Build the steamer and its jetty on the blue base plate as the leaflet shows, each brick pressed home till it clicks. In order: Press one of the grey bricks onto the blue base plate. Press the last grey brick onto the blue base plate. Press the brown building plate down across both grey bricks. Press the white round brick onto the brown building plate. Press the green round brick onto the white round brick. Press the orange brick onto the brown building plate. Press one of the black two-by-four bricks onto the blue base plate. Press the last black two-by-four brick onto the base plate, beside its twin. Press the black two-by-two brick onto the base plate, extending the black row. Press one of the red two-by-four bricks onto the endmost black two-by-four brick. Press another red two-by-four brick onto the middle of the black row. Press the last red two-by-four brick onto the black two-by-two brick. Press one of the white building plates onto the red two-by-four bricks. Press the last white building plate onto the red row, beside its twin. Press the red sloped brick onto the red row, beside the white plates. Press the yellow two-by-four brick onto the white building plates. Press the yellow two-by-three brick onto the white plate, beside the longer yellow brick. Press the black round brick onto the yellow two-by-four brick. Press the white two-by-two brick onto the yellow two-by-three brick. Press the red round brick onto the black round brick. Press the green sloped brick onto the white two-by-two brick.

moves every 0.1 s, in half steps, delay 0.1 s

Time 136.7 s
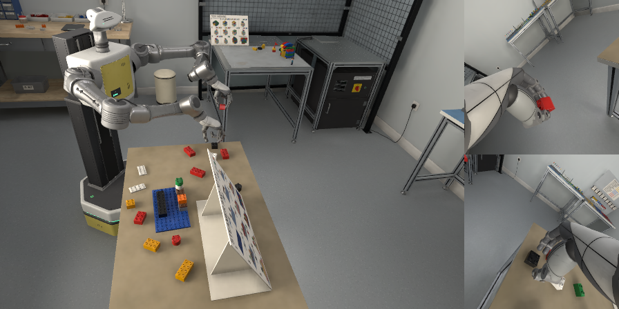C536 R494705561500600500599500513043t514521634i525580635m507580636r489543571e401641502 L503693634500600500400500499025t515471633i526430635m507430635r489453560e464643722

R505524504t501505500i500496500m499494499 Lt494459482
R498522501m500495500 Lt494459482
R497518499t501504500i500496500m500496500 Lt494459482
R497512499t501504500i500496500m500496500 Lt494459482
R497506499i500496500m500495500 Lt494459482
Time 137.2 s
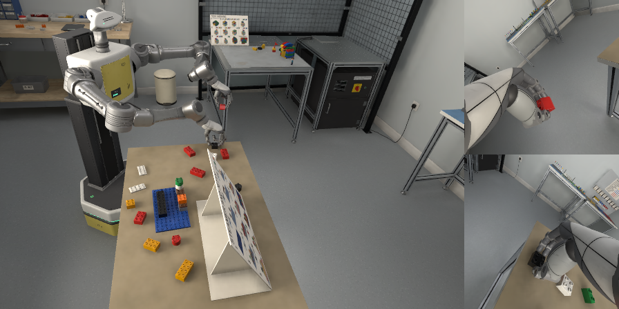C536 R495711562500600500599500513032t515526634i525575635m507574635r489543571e401645503 L503693634500600500400500499025t515471633i526430635m507430635r489453560e464643722

Rt501504500i500496500 Lt494459482
R497500499t500501500i500501500m500499500 Lt494459482
R497502499t502519495i499493498m500492497r500500499 Lt494459482
Rt504534487i498484495m499485493r500500497 Lt494459482
Rt505543481i497479493m499480491 Lt494459482
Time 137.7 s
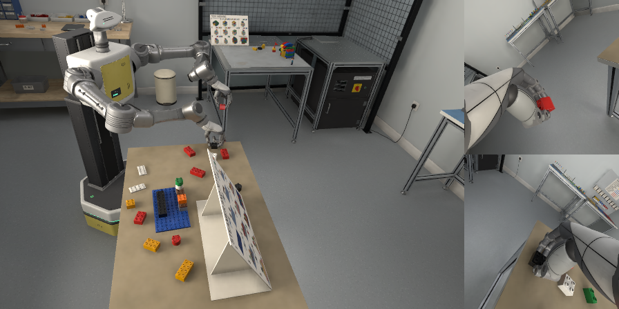C536 R495712562500600500599500513026t515529634i525572635m507572635r489543570e401645502 L503693634500600500400500499025t515471633i526430635m507430635r489453560e464643723

Rt505541482m499480491r500500497 Lt494459482
Rt505541481i498478492m499479490r500500497 Lt494459482
R500496500t505541481r500500497 Lt494459482
R497480499t505541481r500500497 Lt494459482
R495462496t505541481r500501497 Lt494459482
R490442478t505541481i496479493r500501497 Lt494459482
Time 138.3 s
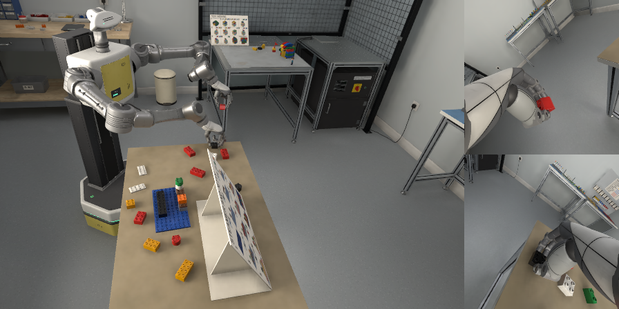C536 R495710562500600500599500513025t515530634i527572635m507572635r489544564e401643502 L504693634500600500400500499025t515471633i526430635m507430635r489453560e464643722

R484434458500498500500t505541481e477450480 Lt494459482
R476436432500496500500t505541481r500501498e457444464 Lt494459482
R468446413t505541481i497478492 Lt494459482
R464458399501496502500t505541481r500501499 Lt494459482
R464464396501496502500t504541481r500502499 Lt494459482
